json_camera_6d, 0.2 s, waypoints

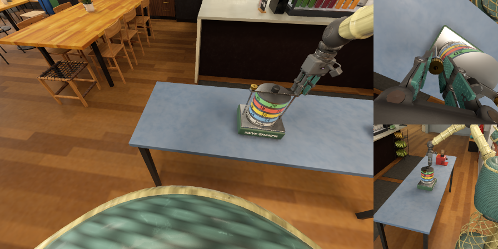R 507 -158 689, 0 63 77, -100 7 -6, 25. Base. Camera 700, 0 -64 -77
{"arm": {"position": [0.507, -0.158, 0.689], "rotation": [0.090, 0.770, -0.631, -0.996, 0.070, -0.056], "gripper": 0.025}, "base": [0.000, 0.000, 0.000]}

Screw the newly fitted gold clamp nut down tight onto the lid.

{"arm": {"position": [0.505, -0.159, 0.690], "rotation": [0.098, 0.770, -0.630, -0.995, 0.075, -0.063], "gripper": 0.036}, "base": [0.000, 0.000, 0.000]}
